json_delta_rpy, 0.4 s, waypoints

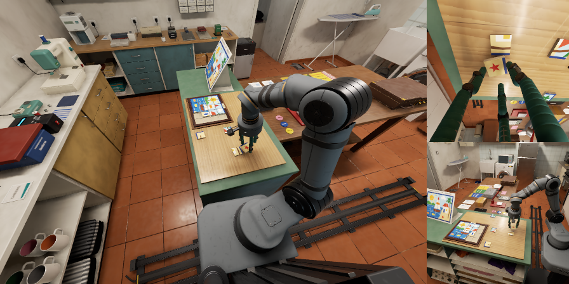R 408 -100 67, 5 -20 -98, 64 76 -12, 56. Base. Head -10 52. Camera 14 156 646, 60 -11 -79, -18 -98 0

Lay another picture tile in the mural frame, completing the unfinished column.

{"arm": {"position": {"x": 131.9, "y": 89.8, "z": 9.0}, "rotation": {"roll": 2.1, "pitch": -0.8, "yaw": 29.2}, "grip": 0.40}, "base": {"forward": 0.0, "left": 0.1, "turn_left": 0.0}, "head": {"pan": -0.1, "tilt": 0.0}}
